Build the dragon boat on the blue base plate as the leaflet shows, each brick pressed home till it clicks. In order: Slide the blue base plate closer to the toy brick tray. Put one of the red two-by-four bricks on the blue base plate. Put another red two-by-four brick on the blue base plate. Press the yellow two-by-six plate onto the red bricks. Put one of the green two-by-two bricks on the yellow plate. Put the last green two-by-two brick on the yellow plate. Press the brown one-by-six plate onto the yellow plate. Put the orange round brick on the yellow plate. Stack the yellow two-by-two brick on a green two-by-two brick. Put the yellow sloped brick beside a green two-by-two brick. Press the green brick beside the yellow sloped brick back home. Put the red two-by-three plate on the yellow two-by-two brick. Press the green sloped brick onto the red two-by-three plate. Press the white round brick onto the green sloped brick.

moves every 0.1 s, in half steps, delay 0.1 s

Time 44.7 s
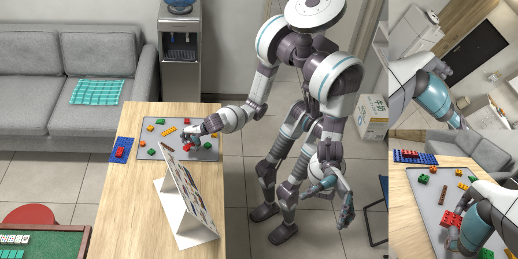C543 R483886634487598487431500572012t525534633i526581635m509553583e579878703 L599771449430516431430500571119t521514652i530370654m506370654e642867550

R401498519498476501500m500500497e437484534
R398498518498476501500e437482534
R399500520498476501500m500501498e438480533
R402502521498476501500e440480532
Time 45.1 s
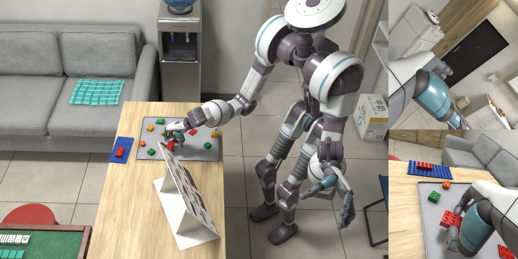C543 R462886637490598485419501558013t525534633i526580635m509554580e564874709 L599771449430516431430500571119t521514652i530370654m506370654e643867550

R399500520499476503500m500502498e439476530
R401502519499476503500e439474530
R401500519498476501500
R401502519498476501500
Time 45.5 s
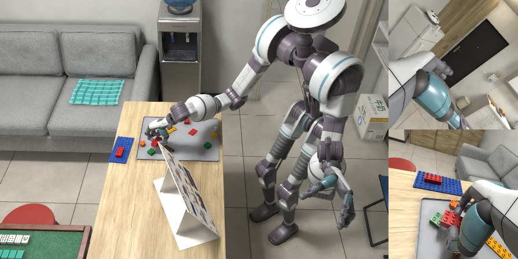C543 R440886641493598483410501543013t525534633i526580635m509556578e550868715 L599771449430516431430500571119t521514652i530370654m506370654e643867550

R399500520496476502500
R399502520498476501500
R399504520498476501500
R401508519498476501500
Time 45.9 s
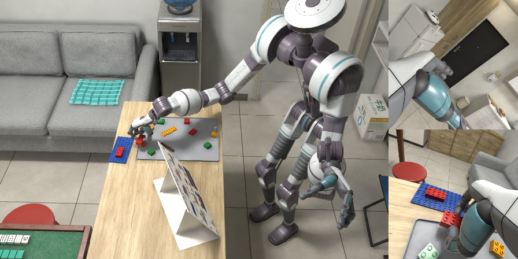C543 R419886645497598482403501525014t525534633i526580635m509556578e536860718 L599771449430516431430500571119t521514652i530370654m506370654e642867550

R404514520499478503500e444460510
R418522517499486503500e454468502
R435528514496492502500
R464534508498496501500
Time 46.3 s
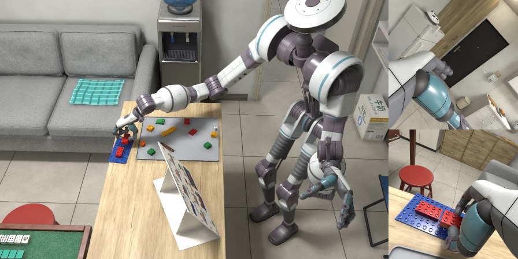C543 R401891649499598481401501513014t525534633i526580635m509556578e525853718 L599771449430516431430500571119t521514652i530370654m506370654e643867550

R486528503
R499520498
hold
hold
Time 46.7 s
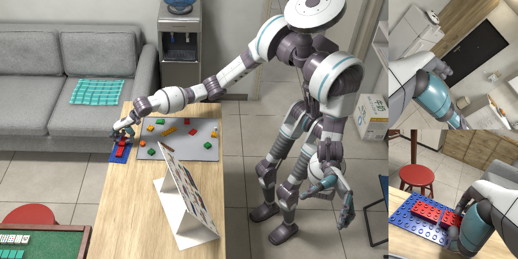C543 R399894649498598481401501513014t525534633i526580635m509556578e525853717 L599771449430516431430500571119t521514652i530370654m506370654e642867550

hold
R498506496
R498510492501502502500
R499512494
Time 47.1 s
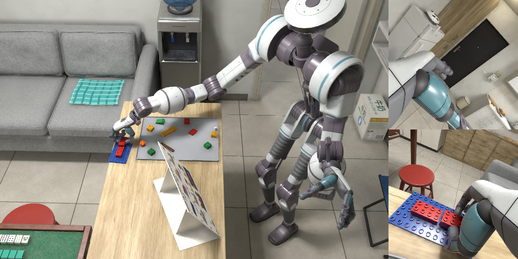C543 R398896648498598481401500514014t525534633i526580635m509556578e525854716 L599771449430516431430500571119t521514652i530370654m506370654e642867550

R501510497
hold
hold
R499504498
R498504496
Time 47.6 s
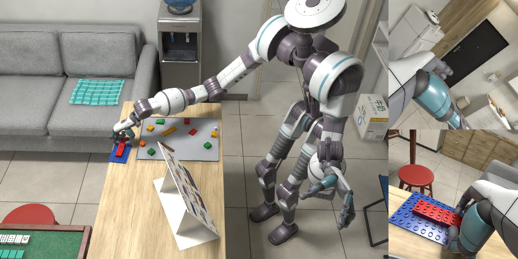C543 R399897648497598481401500514013t525534633i526580635m509556578e525854715 L599771449430516431430500571119t521514652i530370654m506370654e642867550

hold
hold
hold
R499508498
R499512498
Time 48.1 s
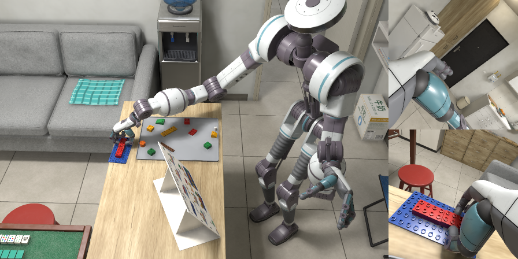C543 R398897648497598481401500514013t525534633i526581635m509556578e525854715 L599771449430516431430500571119t521514652i530370654m506370654e642867550

R500514500
R500518500
R500522500499500498500
R500524500
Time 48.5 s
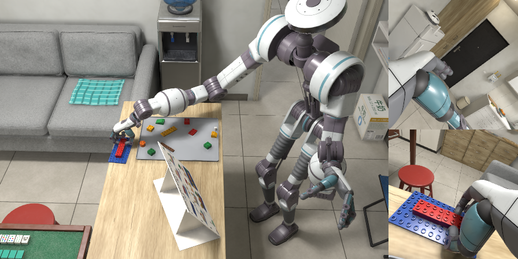C543 R398897648497598481401499514014t525534632i526581635m509556578e525854715 L600771449430516431430500571119t521514652i530370654m506370654e643867550

R499524498t500510497
hold
Rt501511497
hold
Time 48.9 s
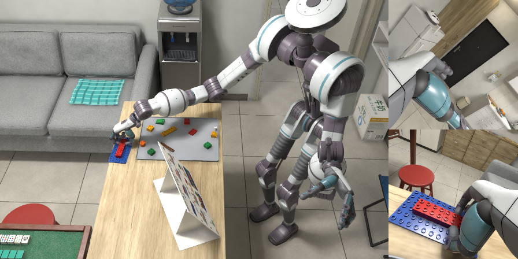C543 R398898648497598480401499514014t525534632i526581635m509556578e525854715 L600771449430516431430500571119t521514652i530370654m506370654e643867550

hold
R500512500
R500506500t501508497i502490496
R499502498t500503499i500496499
R501500497t500499500i500501500
hold
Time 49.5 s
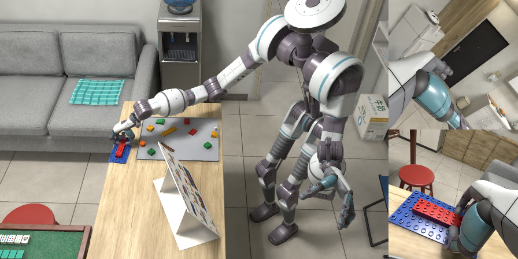C543 R398898648497598481401500514014t525534633i526581635m509556578e525854715 L599771449430516431430500571119t521514652i530370654m506370654e642867550

R500500500t500499500
Rt500499500i500501500
Rt500496501i500503500
Rt500494500i499506500m500499504
Rm500500507
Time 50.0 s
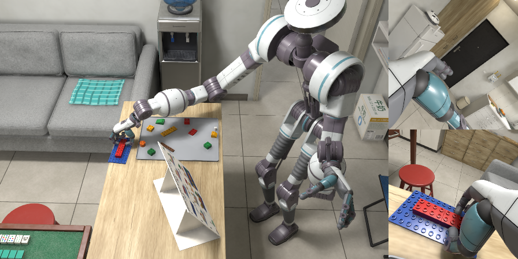C543 R398897647497598481401500514019t524530633i526584635m509556579e525854715 L599771449430516431430500571119t521514652i530370654m506370654e642867550

Rt500499500m500500507
R501496502m500500508
R506480503m500500507
R518466508500502500500m500499506
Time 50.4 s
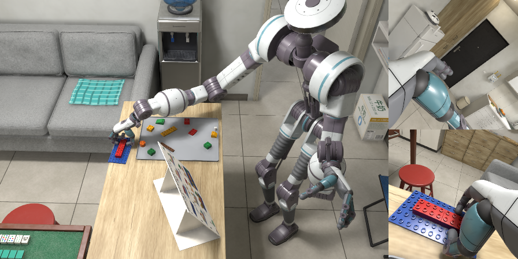C543 R398897647497598481401500514024t524528633i525588635m509555587e525854715 L599771449430516431430500571119t521514652i530370654m506370654e642867550

R546464518504512500500
R572474529506522499500t500498500i500502500
R586484533508528498500
R590490536509534495500e552526517
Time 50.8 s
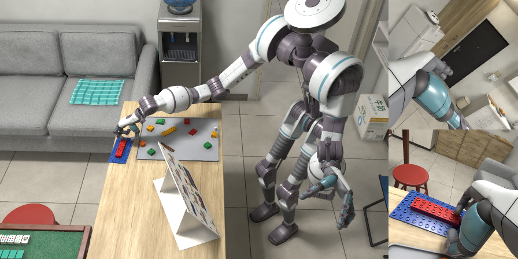C543 R410890653495599484403499525024t524527633i525590635m509554593e534859720 L599771449430516431430500571119t521514652i530370654m506370654e642867550

R589494534509536495500
R585496536511534494500
R587498535510534493500
R588498537510536493500
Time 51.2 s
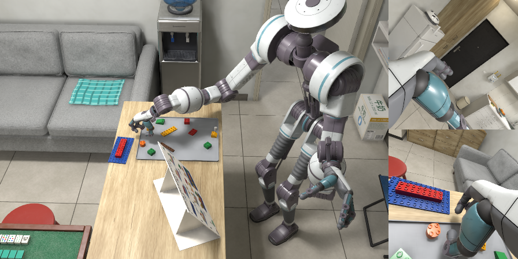C543 R429888661494599491413500549026t524526633i525590635m509554593e546864722 L599771449430516431430500571119t521514652i530370654m506370654e643867550

R588500537510536493500e542518498
R587502535510534493500e540516499
R582506535510532493500e539516497
R573514531507528492500e539516497
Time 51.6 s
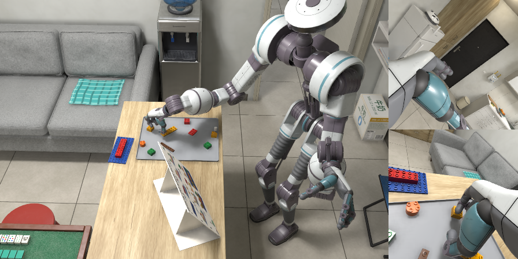C543 R448888669496600497429500570026t524526633i525590635m509554593e556868722 L599771449430516431430500571119t521514652i530370654m506370654e643867550

R552520522505518493500
R532522513
R514516506
hold
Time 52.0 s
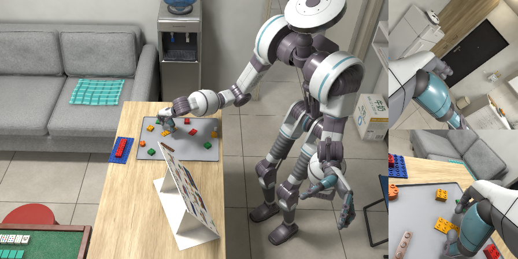C543 R458892674500600500437500577026t524526633i525590635m509554593e562870723 L599771449430516431430500571119t521514652i530370654m506370654e642867550

hold
hold
R500512500
R501524502
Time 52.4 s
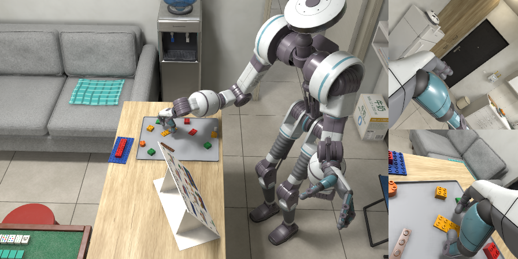C543 R458892674500600500437500577026t524526633i525590635m509554593e562870723 L599771449430516431430500571119t521514652i530370654m506370654e642867550

R501532502
R501532502
R501528502
R500520500
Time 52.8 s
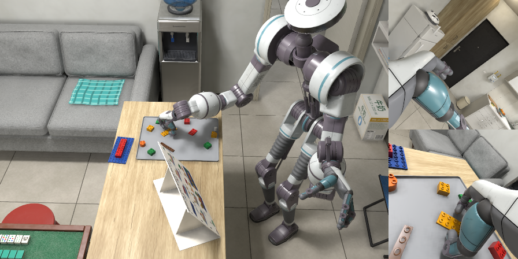C543 R458899674500600500437500577026t524526633i525590635m509554593e565871723 L599771449430516431430500571119t521514652i530370654m506370654e642867550

hold
hold
Rt500502500i500499501
Rt500505500i500496501
hold
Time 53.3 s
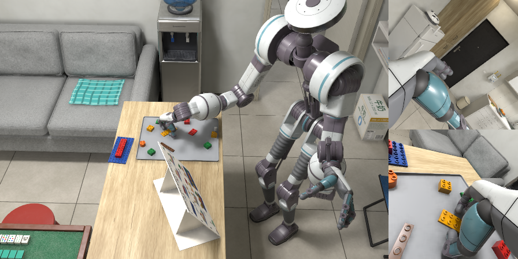C543 R458900674500600500437500578025t524527633i525590635m509554593e565871723 L599771449430516431430500571119t521514652i530370654m506370654e642867550

Rt500504500i501496501
Ri501496501
Ri501496501
Rt500502500i500496501
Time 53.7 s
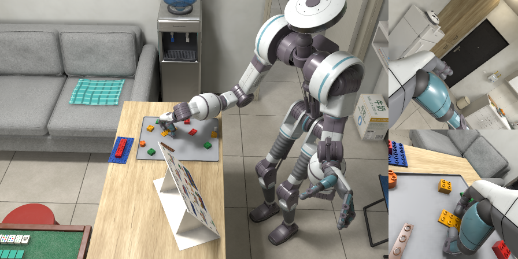C543 R458900674500600500437500578017t524532634i526585635m509554593e565871723 L599771449430516431430500571119t521514652i530370654m506370654e642867550

Rt500502500i500496501
Rt500503500i500496501
Rt500499499i500500501
Rt500500499i500499500m500500499
Rt500502499i500498499m500500496
hold
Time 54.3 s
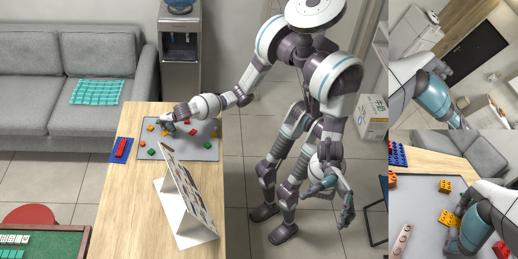C543 R458900674500600500437500577014t524533633i526581635m509554592e565871723 L599771449430516431430500571119t521514652i530370654m506370654e643867550

Rt500503499i500497499m500500496
Rm500500496
Rm500500496
R500504500m500500497
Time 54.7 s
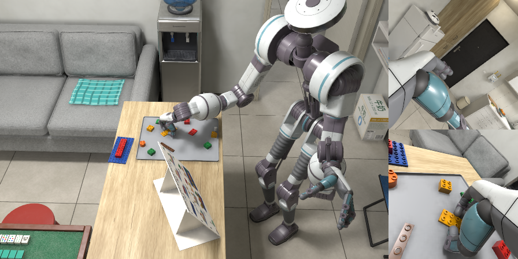C543 R458900674500600500437500577013t524534633i526581634m509554586e565871723 L599771449430516431430500571119t521514652i530370654m506370654e642867550

hold
R500496500
R500488500
R495476498e485496501
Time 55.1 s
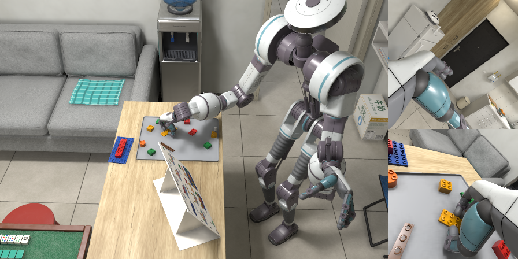C543 R458899674500600500437500577013t525534633i526581635m509554584e565871723 L599771449430516431430500571119t521514652i530370654m506370654e642867550

R489466492t500503499i501495499m500501498e475492500
R475462484500494500500e465490494
R460464476500488500500t500504499m500500497
R445472468499480498500i501495498m500500497
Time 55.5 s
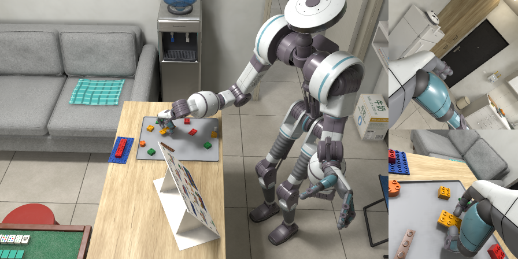C543 R454892672500600500434500575013t525534633i526580635m509555583e557869721 L599771449430516431430500571119t521514652i530370654m506370654e642867550

R433478459499474498500
R424484455500470500500m500501498
R417488451499468503500e437474488
R416490450498468501500e436472487
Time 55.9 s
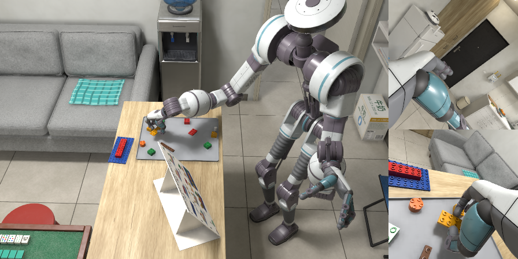C543 R439887663501600501421500561013t524534633i526580635m509556579e544864718 L599771449430516431430500571119t521514652i530370654m506370654e642867550

R416494450498468501500e439472483
R415496448498466501500
R416496450498466501500
R417498451496468502500
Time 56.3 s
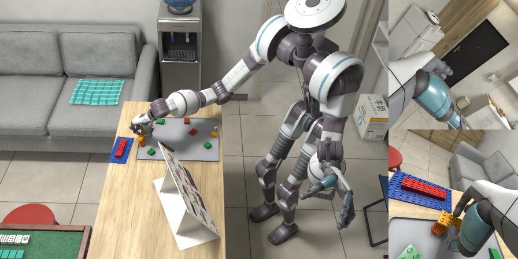C543 R421886651501600501408501539013t524534633i526580635m509556579e530858712 L599771449430516431430500571119t521514652i530370654m506370654e642867550

R423500453496470502500
R430502458496474502500
R437502463497478504500
R449508468499484503500
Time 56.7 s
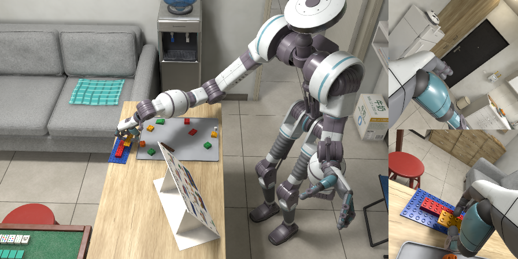C543 R404886642501600501402501519013t524534633i526580635m509556579e520851706 L599771449430516431430500571119t521514652i530370654m506370654e642867550

R460510476498492501500
R477516487e488490490
R493520495499498503500
R500516500
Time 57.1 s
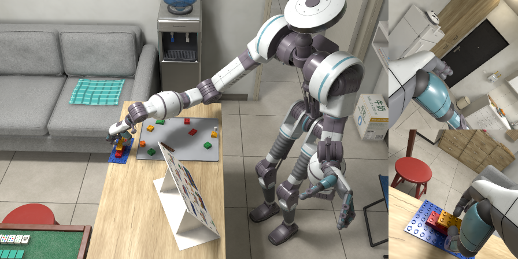C543 R397888637501600500401501514013t524534633i526580635m509556579e516849702 L599771449430516431430500571119t521514652i530370654m506370654e642867550

hold
hold
hold
R500508500496504500500
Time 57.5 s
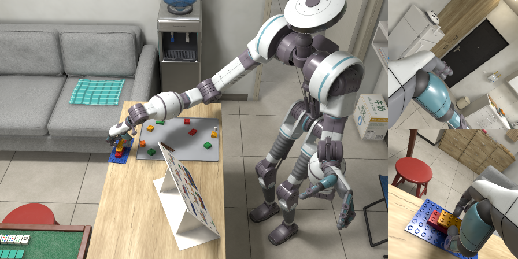C543 R397890637500600500401500513013t524534633i526580635m509556579e516849702 L599771449430516431430500571119t521514652i530370654m506370654e642867550

R500516500491508500500
R501516502493506499500
R500510500
R499504498
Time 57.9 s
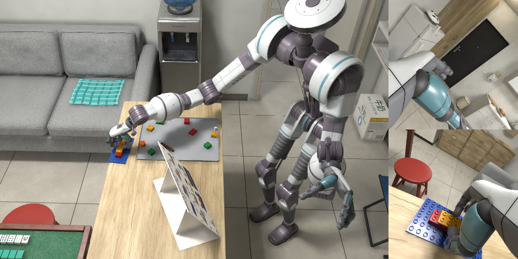C543 R397892637500600496401501517013t524534633i526580635m509556579e518850702 L599771449430516431430500571119t521514652i530370654m506370654e642867550

hold
R500502500
hold
Ri500496499
Rt500501500i500499500
Rt500499500i500501500
hold
Rt500498500i500501500
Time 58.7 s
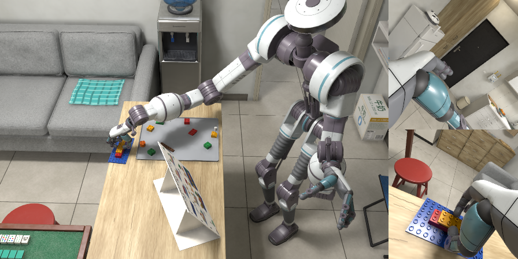C543 R397893637500600496401501517014t524534633i526581635m509556579e518850702 L599771449430516431430500571119t521514652i530370654m506370654e643867550

Ri500502500
Rt500497500i500504500
Rt500495500i499506500m500499504
Rt500496500i499505500m500500507
Rt500498500m500500507
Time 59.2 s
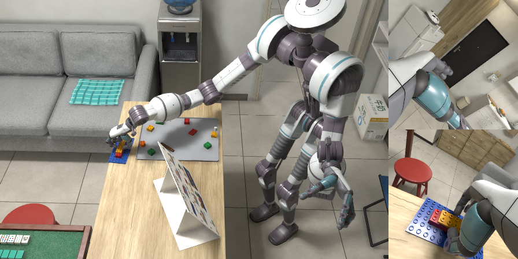C543 R397893637500600496401501517021t524529633i526586635m509555581e518850702 L599771449430516431430500571119t521514652i530370654m506370654e642867550

Rm500500507
Rm500499506
Rm500499505
hold
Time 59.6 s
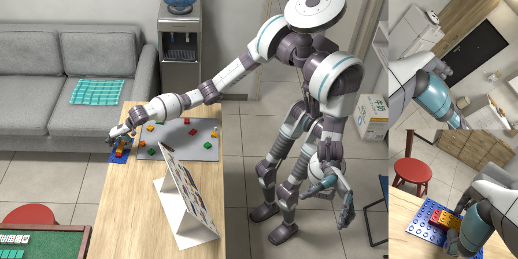C543 R397893637500600496401501517023t524528633i525588635m509554590e518850702 L599771449430516431430500571119t521514652i530370654m506370654e642867550

hold
R500488500t500504500i500497500m500500501
R501476502502498499500t500507500i500493500
R503480510504496500500t500510500i501490500
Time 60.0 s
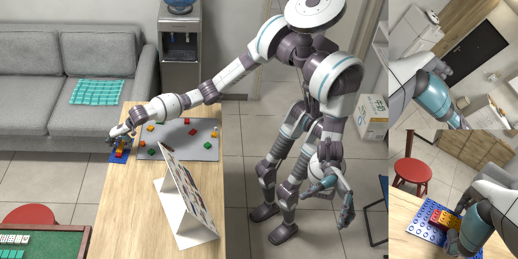C543 R397891637500600496401501517020t524530633i525586635m509554593e517850702 L599771449430516431430500571119t521514652i530370654m506370654e642867550

R506492520507494501500t500509500i501489500
R504500516t500507500i501495500
Rt500505500i501495500
R500506500t500505499i500496500
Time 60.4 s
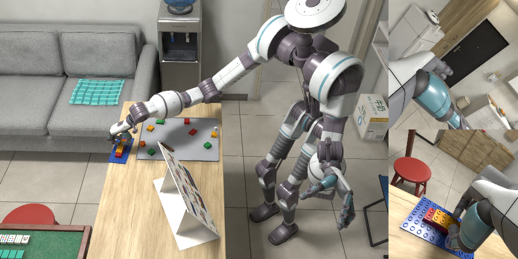C543 R398889640500600500401500514004t524540634i527576635m509554593e517850705 L599771450430516431430500571119t521514652i530370654m506370654e642867550

R500514500t500495499i500498499
R500516500t500498498i501495498m500500497
R500516500t500501500i500500501m499500500
R502518499
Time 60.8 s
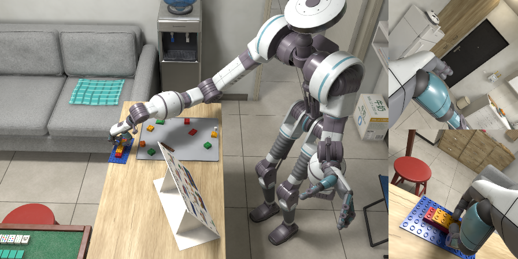C543 R397891640500600499401500514002t524540632i527571633m509554591e518850704 L599771449430516431430500571119t521514652i530370654m506370654e642867550

R502524499502500499500t500500501m500500502
R502530499t500500501i500499501m501500500
R503536501t500502500i500497500m500500496
R503540501
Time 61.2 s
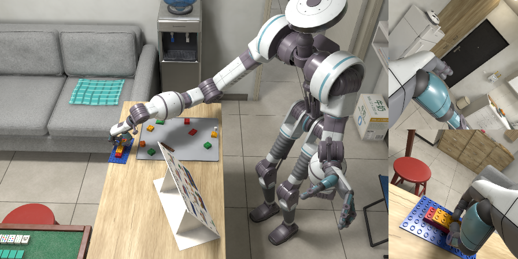C543 R397891640499600499401499514000t524543631i528570633m509554592e518850704 L600771449430516431430500571119t521514652i530370654m506370654e643867550

R503544501m500500496
R503540501t501501501m500500496
Rm500500496
hold
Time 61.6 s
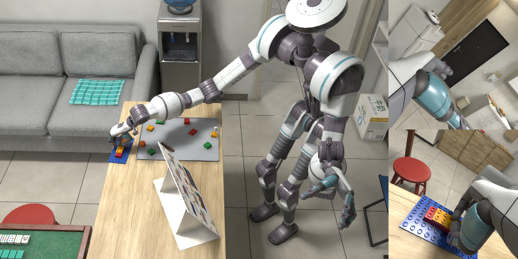C543 R397892640498600499401499514000t524545630i528567631m509554587e518850704 L600771449430516431430500571119t521514652i530370654m506370654e643867550

Rm500500496
R504534500m500500497
R504518500t501498502i499504503m501500500
R504498500t500493503i498509504m500500503
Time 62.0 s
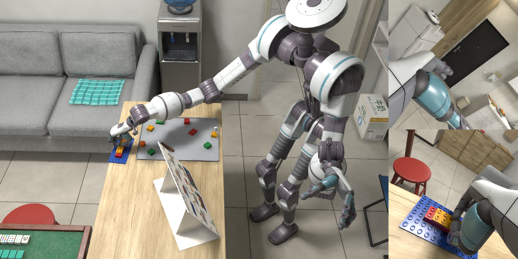C543 R397892640499600499401499514000t524546630i528568631m509554582e518850704 L600771449430516431430500571119t521514652i530370654m506370654e643867550

R509482500t500490504i498513504m500500509
R515468499500498500500t500497503i499506504
R527472499493488499500t500498500i499504501m500500506
R539488502487476500500t500496500i499504500
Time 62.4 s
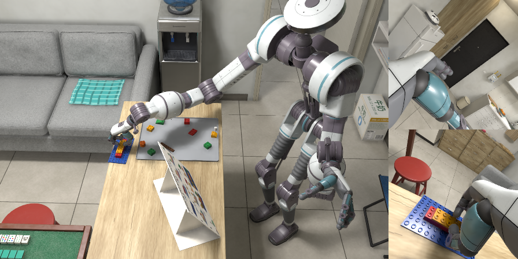C543 R400888640499600499401500512007t524539634i526578636m509554591e520851707 L599771449430516431430500571119t521514652i530370654m506370654e642867550

R540498503482470500500t500491501i499508500
R536500503481468499500t500490501i499510500e525504564
R533502503480468497500t500491500i499508500e519498560
R535504502481468494500t500495499
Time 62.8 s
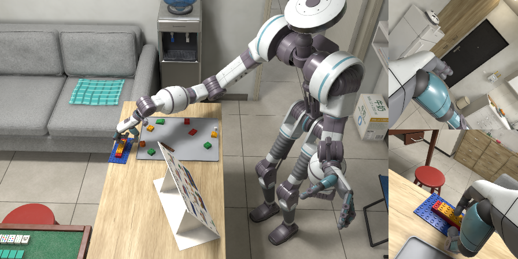C543 R408886640501599487401499490020t524530634i525587635m509554593e525853721 L599770450430516431430500571119t521514652i530370654m506370654e642867550

R535502502481468494500
R532500501481468494500
R534504500480468492500
R532504501481470490500
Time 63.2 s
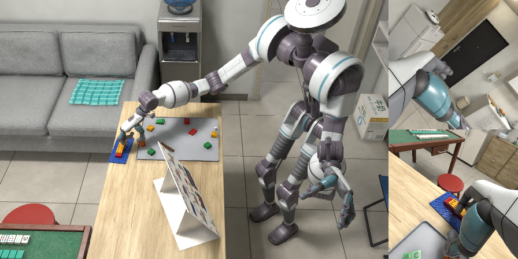C543 R416887639509597475406500466025t524526633i525590635m509554593e528851730 L599771449430516431430500571119t521514652i530370654m506370654e642867550

R533506503481470490500
R530504502481468490500
R531504499483468489500
R530504497484468488500
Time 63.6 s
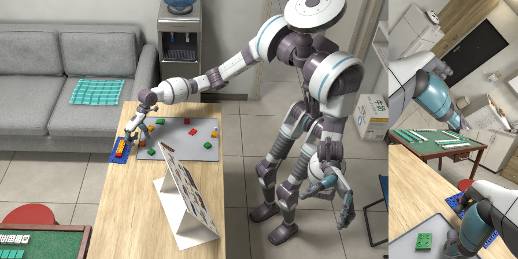C543 R424887639522592467416500445025t524526633i525590635m509554593e528849734 L599771449430516431430500571119t521514652i530370654m506370654e642867550

R529508498486470487500
R529508498487472489500
R527512495491480491500
R524514494494488494500
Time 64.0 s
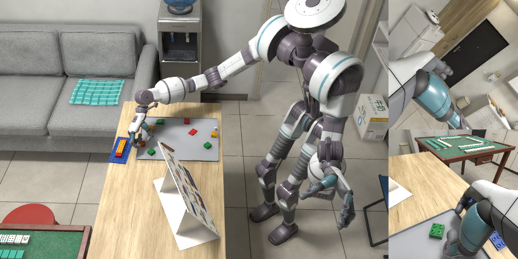C543 R431888638536586464430500429025t524526633i525590635m509554593e527849733 L599771449430516431430500571119t521514652i530370654m506370654e642867550

R516512496497494495500
hold
hold
hold
